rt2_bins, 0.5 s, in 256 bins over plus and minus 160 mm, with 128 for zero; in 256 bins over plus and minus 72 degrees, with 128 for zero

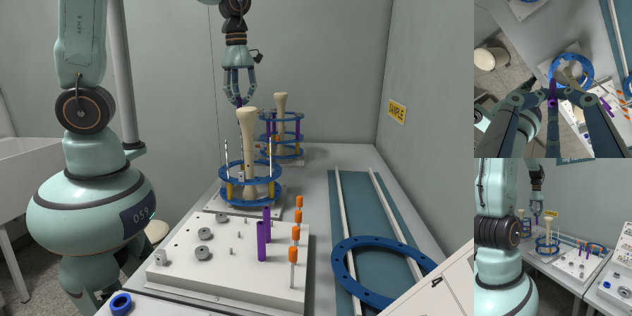R 339 208 258, 0 0 -100, 50 -87 0, 10, tips 0 -13 146, 11 6 146, -12 7 145. Base. Camera 560 -535 349, -29 90 -33, 96 29 -6

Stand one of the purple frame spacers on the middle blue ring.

0 129 129 118 128 129 128 255 127 129 128 128 128 128 128 128 128 128 128 128
